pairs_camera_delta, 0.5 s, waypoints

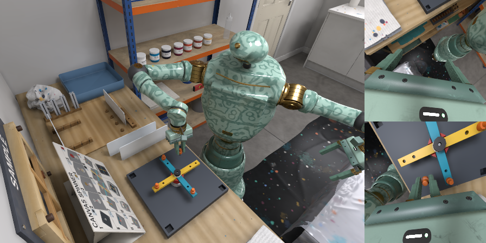R -9 134 1005, 4 84 55, -88 29 -37, 19. L 555 163 828, -59 53 61, 14 -68 72, 110. Base. Camera 934, 4 -73 -68

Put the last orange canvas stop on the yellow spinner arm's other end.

R: position x=+71 y=+23 z=-10 rotation rx=-0.1 ry=-7.0 rz=-7.1 grip=-4 | L: position x=+0 y=+0 z=+0 rotation rx=+0.0 ry=+0.0 rz=+0.0 | base forward=+0 left=+0 turn_left=+0.0
